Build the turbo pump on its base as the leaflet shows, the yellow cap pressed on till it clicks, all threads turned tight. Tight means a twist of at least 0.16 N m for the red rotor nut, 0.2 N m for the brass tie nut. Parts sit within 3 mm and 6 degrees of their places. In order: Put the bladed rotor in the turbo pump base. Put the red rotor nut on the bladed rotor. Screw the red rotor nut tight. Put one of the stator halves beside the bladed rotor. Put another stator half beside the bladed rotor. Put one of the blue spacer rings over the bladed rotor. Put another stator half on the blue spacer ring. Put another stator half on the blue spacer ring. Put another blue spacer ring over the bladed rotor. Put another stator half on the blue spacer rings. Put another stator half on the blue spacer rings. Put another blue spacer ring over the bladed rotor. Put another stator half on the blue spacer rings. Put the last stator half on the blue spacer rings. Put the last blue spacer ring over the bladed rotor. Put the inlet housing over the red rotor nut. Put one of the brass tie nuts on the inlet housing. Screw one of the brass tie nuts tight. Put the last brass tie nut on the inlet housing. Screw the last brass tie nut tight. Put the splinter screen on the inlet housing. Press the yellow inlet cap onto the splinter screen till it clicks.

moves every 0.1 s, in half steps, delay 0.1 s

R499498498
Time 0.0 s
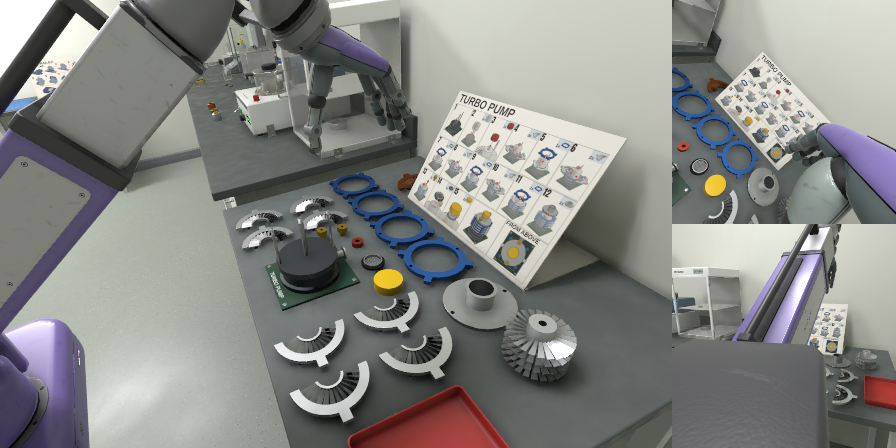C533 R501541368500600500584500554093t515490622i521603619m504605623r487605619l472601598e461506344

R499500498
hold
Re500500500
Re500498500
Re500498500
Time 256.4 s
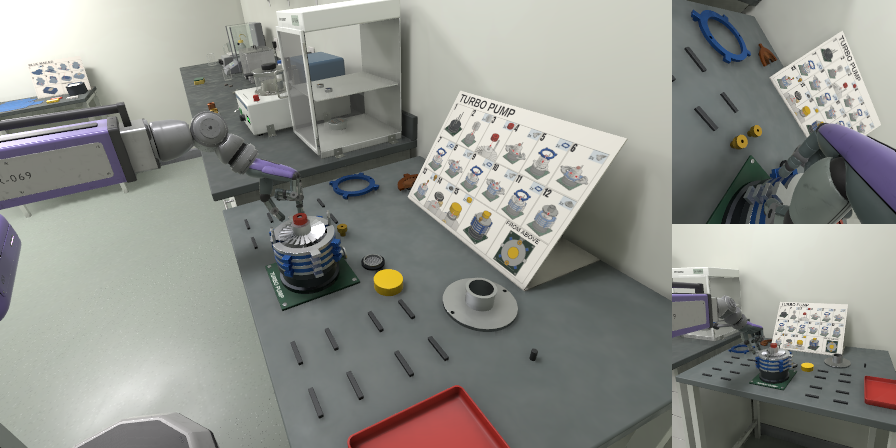C533 R465600421515594469594497535011t515525621i515570623m507533577r492529570l482531562e411551411

R543488568509502506500t500490501i500509500m500502507r500502506l500500505
R552512578512502506500t500489501i500511500m500501503r500501503l500501502
R557528585512502506500t500488500i500511499m500501503r500501502l500501503
R556534587513500505500t500489500i500511499l500501503
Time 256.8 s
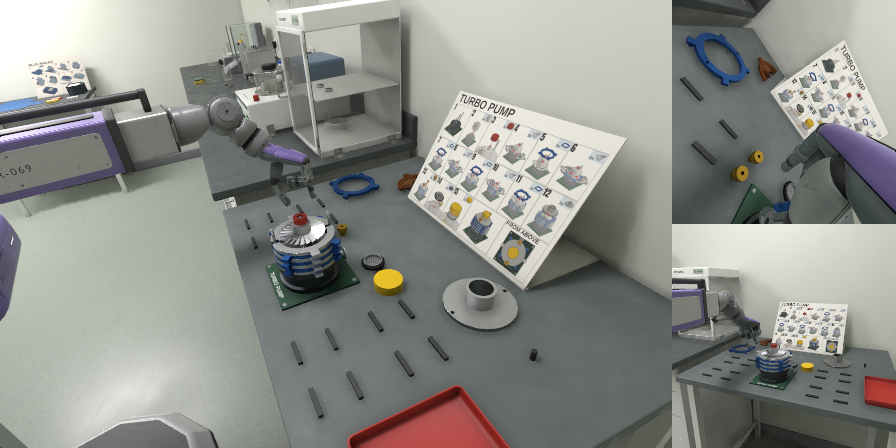C533 R470597432512595473594498534024t515517622i515578623m506535585r492531577l482531568e419549421

R558534589515500507500t500489500i500511498l500501503
R559532588515500507500t500489500i500511498
R559532588515502507500t500488500i500510498
R558534586513502505500t500488499i501510497
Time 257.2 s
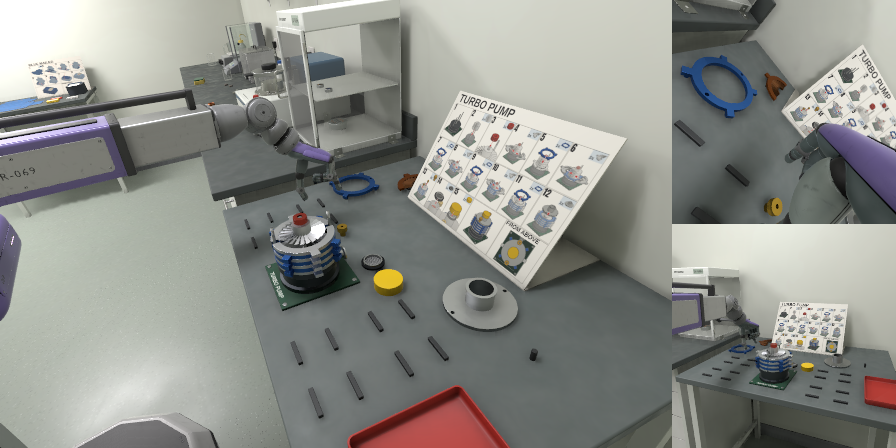C533 R481604450506598480594500534046t515504622i515592622m507536587r492532578l482532570e433553435

R558534586513500505500t500492500
R556532587513500505500
R558532589515500507500t500499500
R556532587515500507500
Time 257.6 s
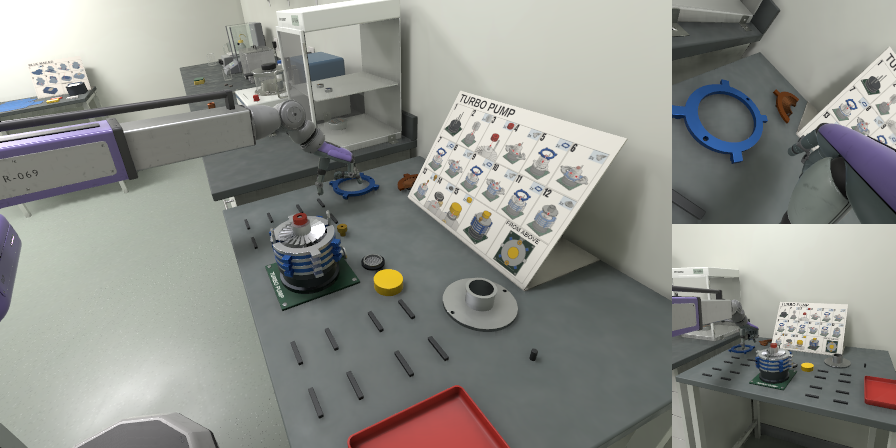C533 R494612470501599490594502533065t515490622i516603619m507536587r492532578l482532570e447559448

R551528576513502505500
R541522559510502503500
R524512534507500503500
R509504513
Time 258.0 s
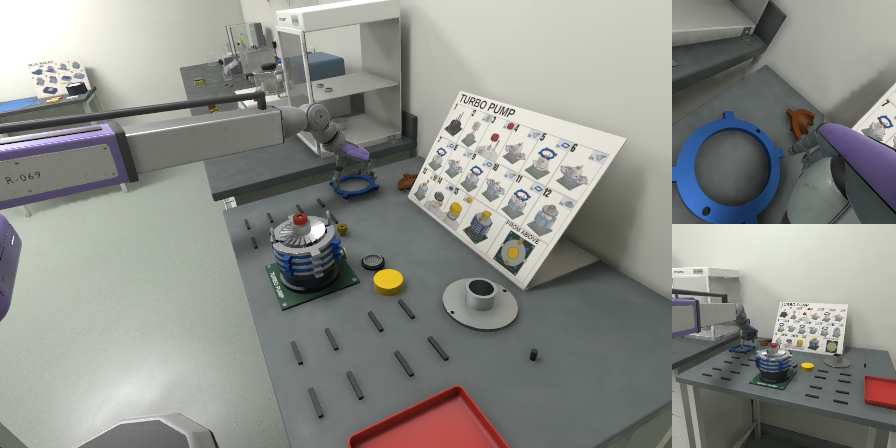C533 R503618485497600497595504532065t515490622i516604618m507536587r492532578l482532570e460564460

hold
hold
hold
hold
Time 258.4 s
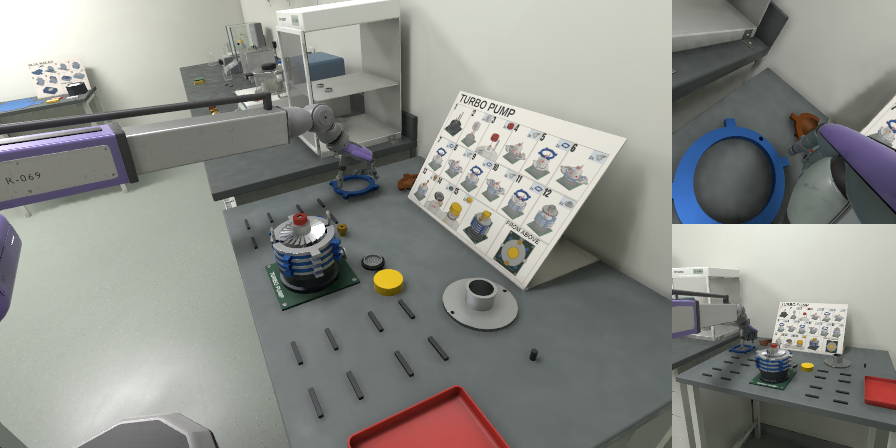C533 R505619488496600498594504533065t515490622i516604618m507536587r492532578l482532570e461564461

Rt500498500i500503499m500502502
Rt500490498i501511495m498514516r499504508l500501503
Rt498481493i503517490m497546528r496527530l496513521
Rt499478486i505520485m497573519r495567535l490545532
Rt502482485i504516485m498575502r496584517l486577513
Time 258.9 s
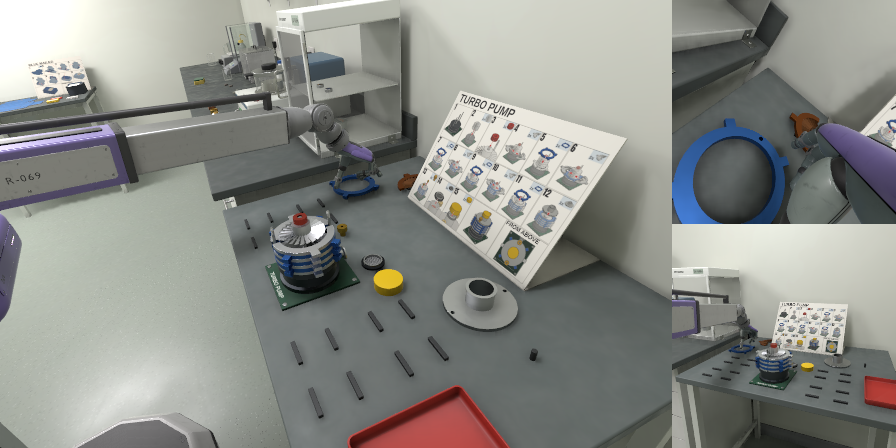C533 R505619488496600499594504533093t514476618i518618612m503564611r489546599l480538584e461565461

Rt501491489m501548492r500572493l490574489
Rm501523492l496545479
Rm501511494r501517489l501517485
Ri500500501m501503499r500501499l502504496
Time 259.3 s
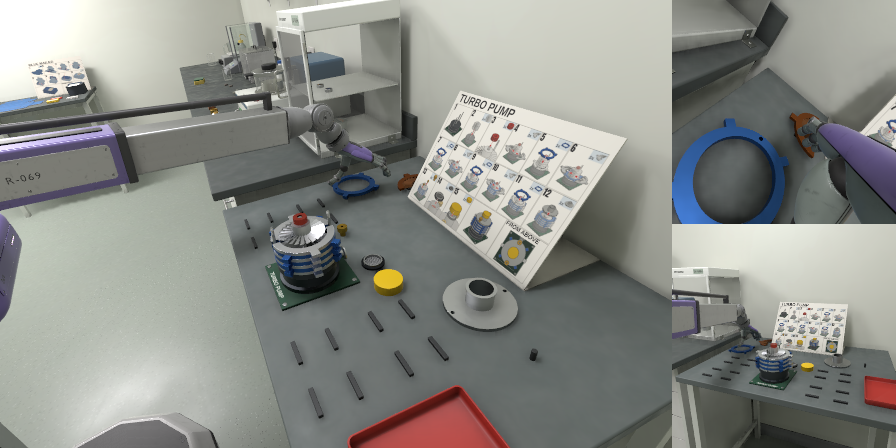C533 R505619488496600499594504533093t515463605i521630599m504627606r487628603l468618584e461564461

R499500498t500504502i500496504m500496504r500494505l502498503
R499506498502500499500t500507505i500493507m500491508r500490509l502494507
R499514498t501508508i500490508m500489509r500490509l502493508
R500522497t501511508i500489509m500495504r500496503l501496504
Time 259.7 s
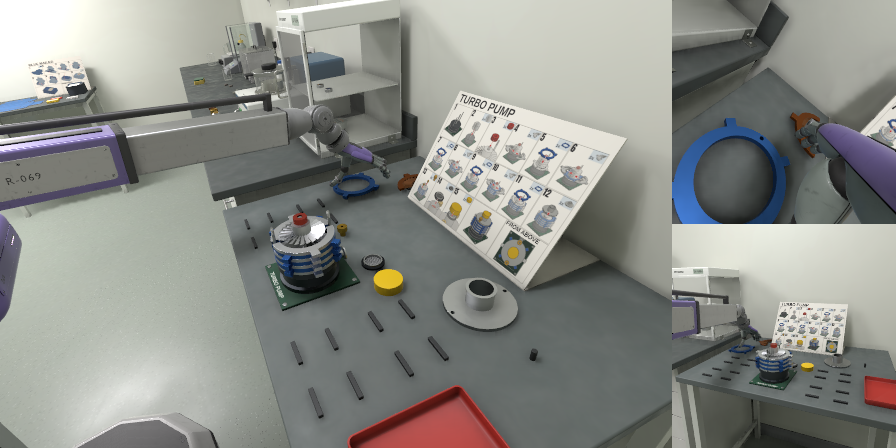C533 R505620488496600499594504533093t514468608i521625604m504624610r487623608l471616587e461565461

R500530497t500511507i500489508m500495504r500495503l501496504
R499536498t500511505i500489507m500494504r500494504l500494505
R499526498t500508504m500491506r500491506l500495504
R499512498t500506502i500495503m500495503r500495504l500495503
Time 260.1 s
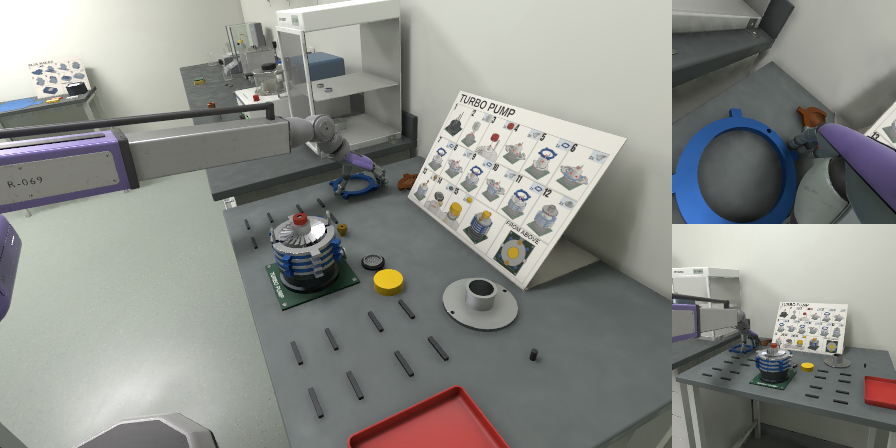C533 R505626488496600499594504533093t515482619i521611614m504615617r487616613l472610593e461570461

Rt500504501i501497502m500496503r500495503l500495503
Rt500504502i500497502m500495503r500495503l500496503
Rt500506502i500494503m500491504r500493503l500495504
Rt500507502i500501500m500488504r500491502l500494504
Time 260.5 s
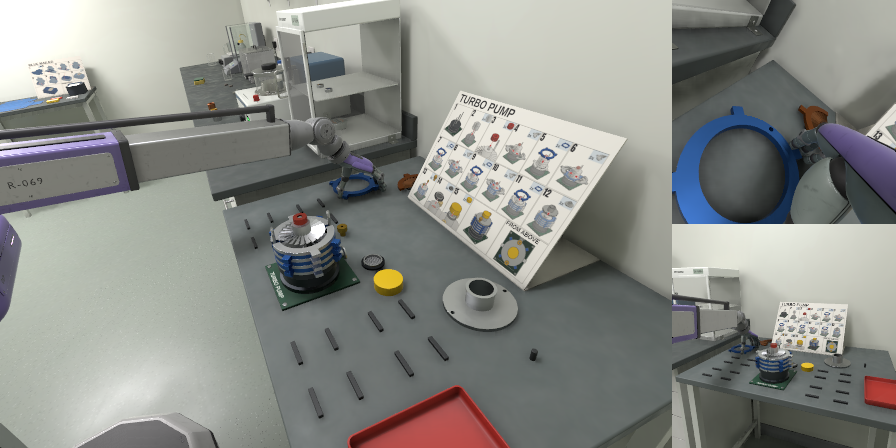C533 R505627488497600499594503533093t515487620i521607617m504612620r488608618l472604596e461572461

Rt500498498i500499500m500495501r500496501l500497502
Rt500516502i500490503m500493501
Rt501534502i499480505m500488502
Rt502546499i499475504m500484502
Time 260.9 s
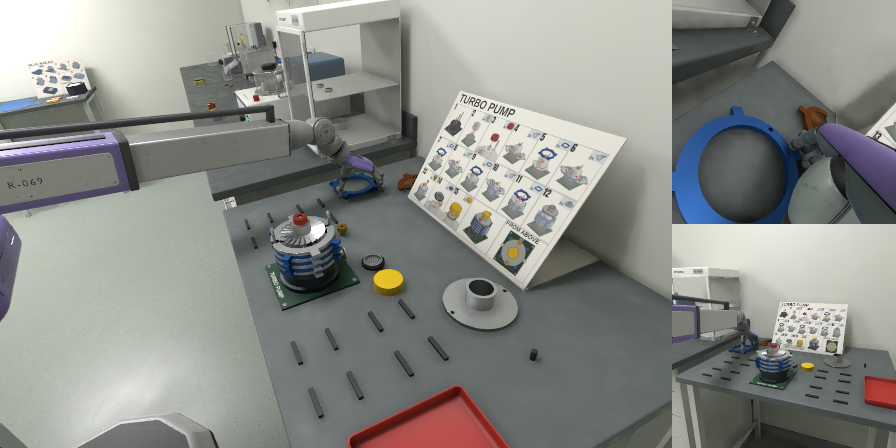C533 R505627488497600499594503533093t515490621i522606618m504610621r488603620l471600599e461572461

Rt503544499m501484502
Rt503549497i498469506m501479503r500497500l500498501
R499502498500500500500r500494500l501496502
Ri497468506r500495500
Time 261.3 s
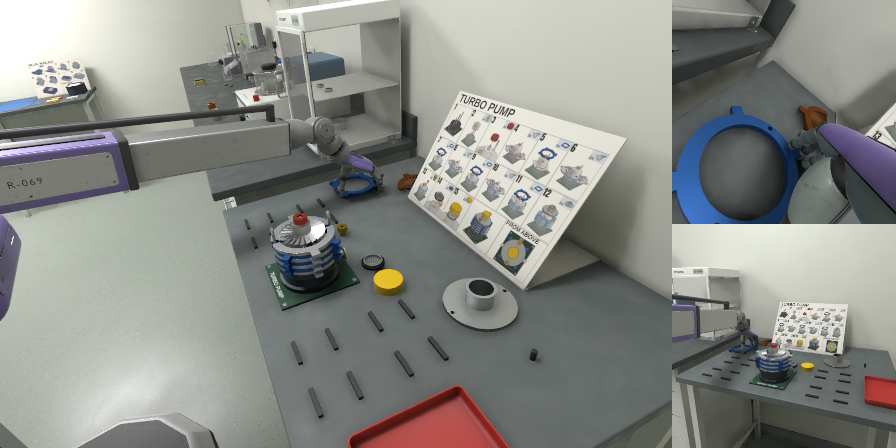C533 R505626488497600499594503533093t514493622i523606618m502608621r488601620l471599600e461572461

hold
R498496497
R497470492m503482502
R496442483
R489420464
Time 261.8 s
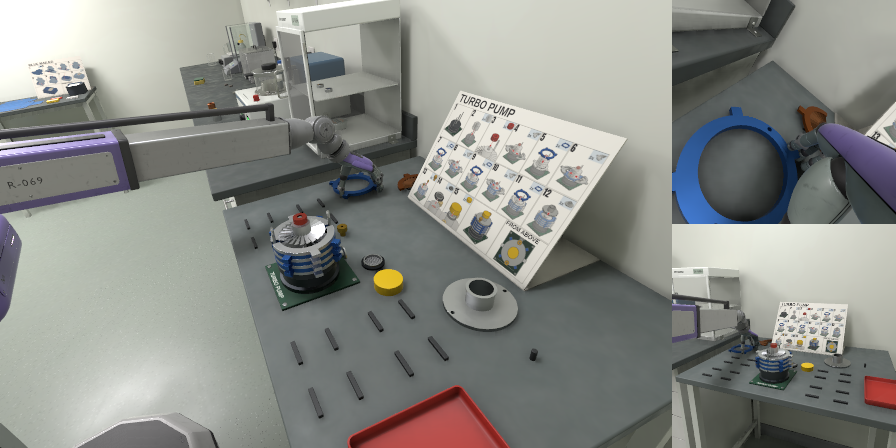C533 R505625488497600499594503533093t515493623i523606618m502606622r488597620l472596601e461570461

R483418441
R475430415
R470446399501500502500
R468454388i496468505m504482502
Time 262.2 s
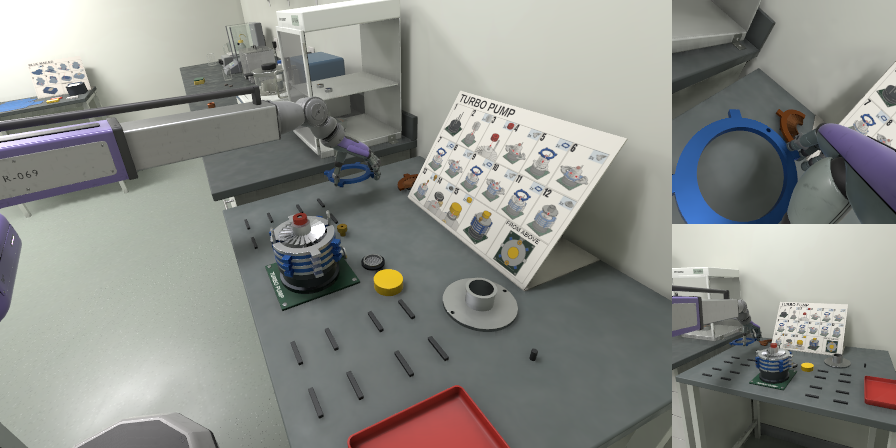C533 R502611478497600499594503533093t515493623i523606618m502606622r488598620l472596601e457558451

R467456386503502500500
R466454385503502500500
R467454386
R468454385501500502500
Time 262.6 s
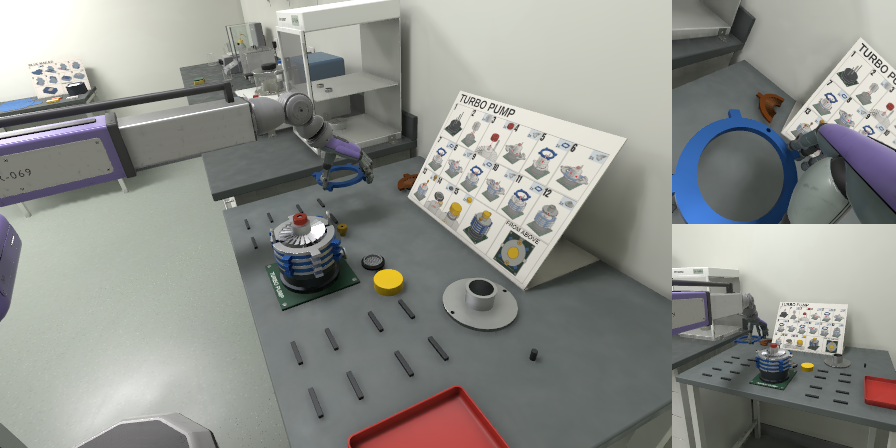C533 R496602456497600501595502532093t515493623i523606618m502606622r488598620l472596601e450550431

R467456386
R466454385501502502500i495468505m505482502
R466456385501502502500
R467456384
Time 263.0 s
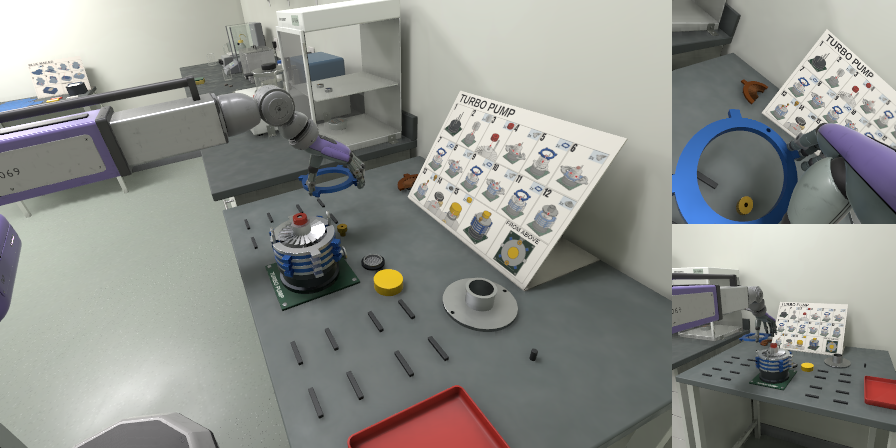C533 R489594434497600502595503532093t515493623i523606618m502606622r488598620l472596601e442543411

R467456384501500502500
R467458386
R466462385501502502500
R467480384501502502500
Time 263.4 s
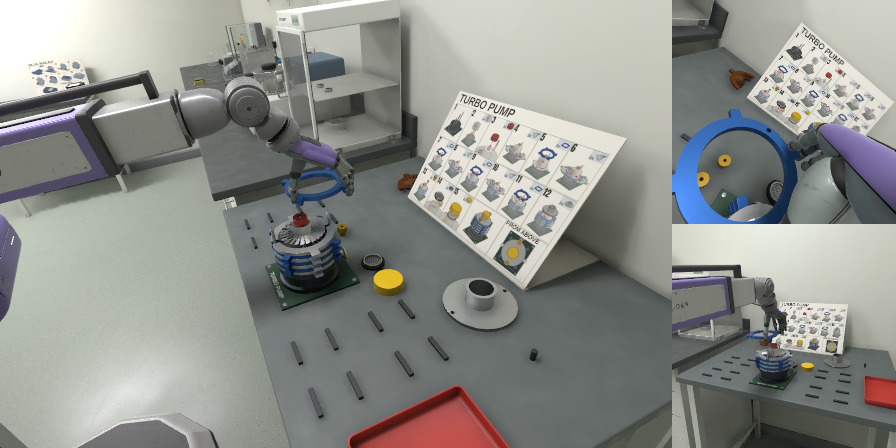C533 R484587415496600503595503531093t515493623i522606618m502607622r488598620l472596601e435537392

R470502394
R480532426501500502500i495467505m506481502
R489544464501500502500
R498530487
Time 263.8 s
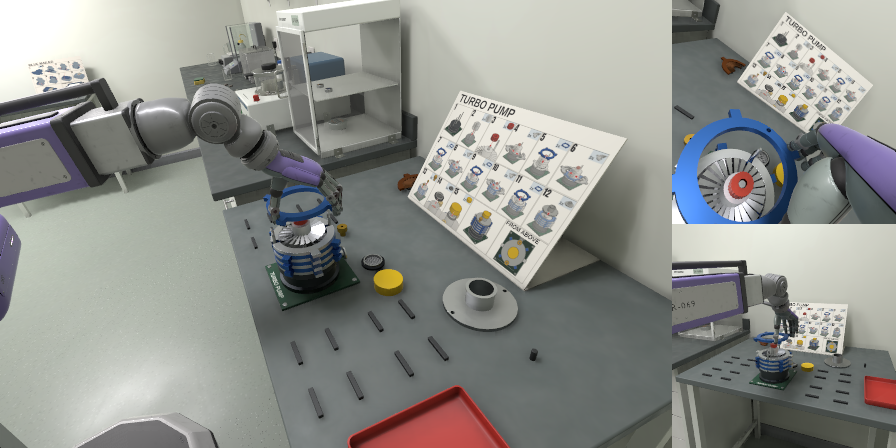C533 R477586393496600504595503531093t515493623i522606618m502607622r488598620l472596601e429537375

R499510496
R499498498
hold
hold
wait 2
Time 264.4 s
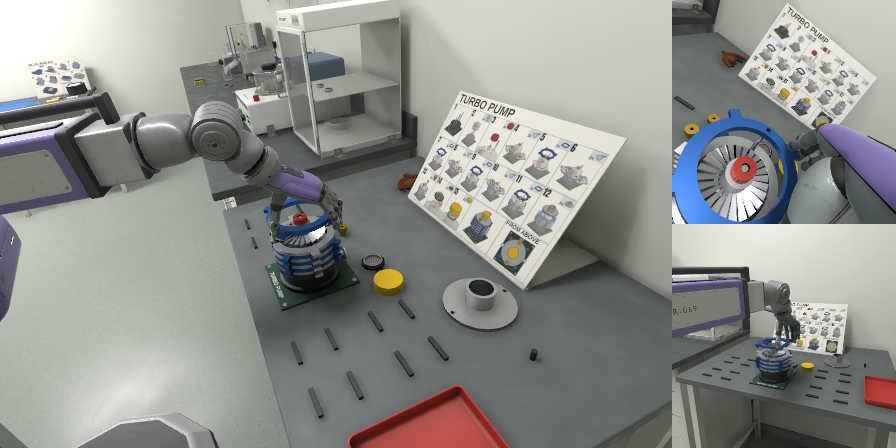C533 R477590391495600504595503531093t515493623i522606618m503607622r488598620l472596601e429540374

R497500500
R497502500502502499500
R497506500t503548496i494467505m507481502
R499508498
R500510500
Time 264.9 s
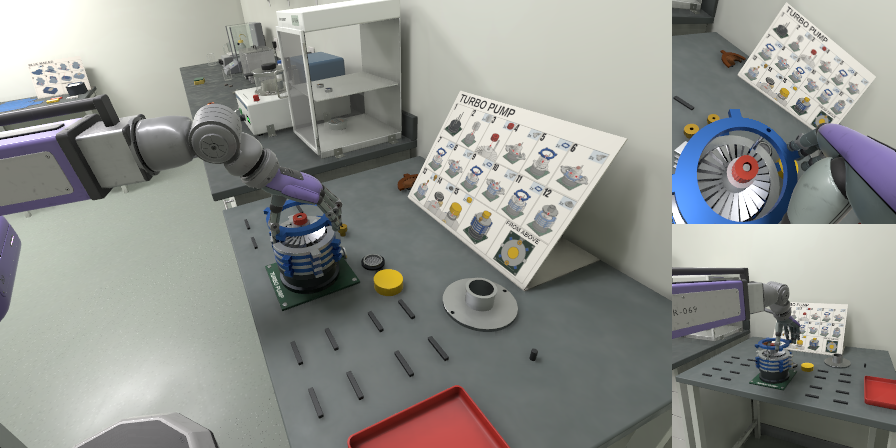C533 R476591391496600505595503530093t515493623i522605618m503607622r488598620l472596601e428541374

R500510500
R497510500
R499510498
R499510498
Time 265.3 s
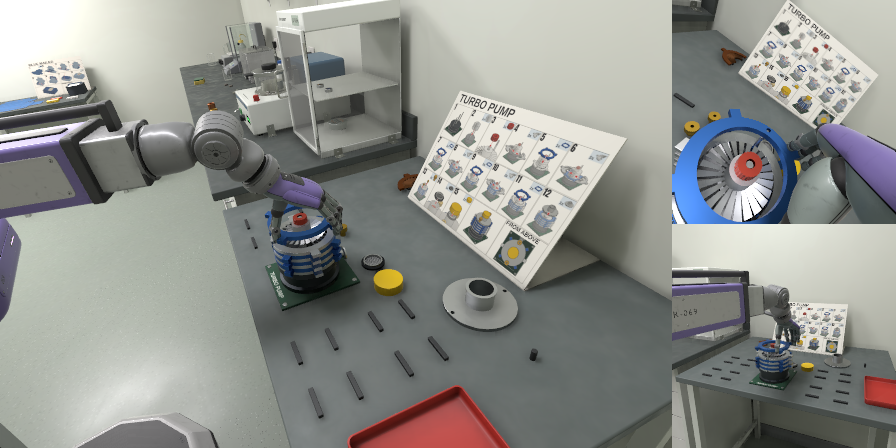C533 R476593391496600504595503530093t515493623i522605618m503607622r488598620l472596601e428543374

R500510500
R499510498
R499510498
R499508498
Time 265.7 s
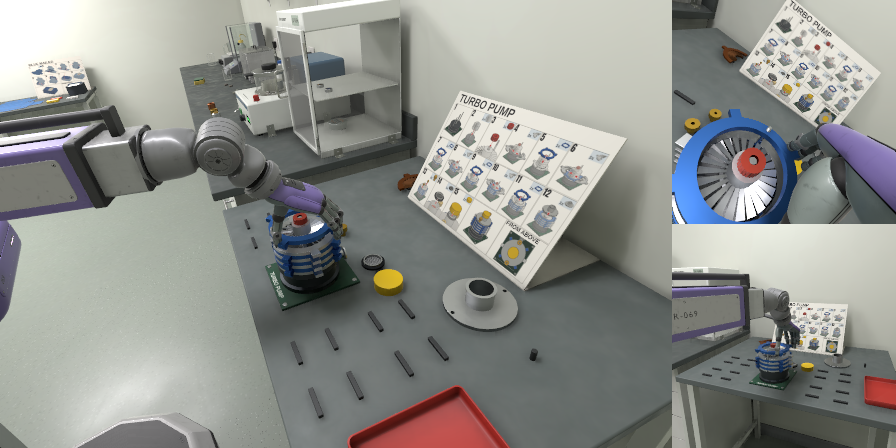C533 R477596391496600504595502530093t515493623i522605618m503607622r488598620l472596601e428545374

Ri493466504m508481502
hold
hold
R497506500
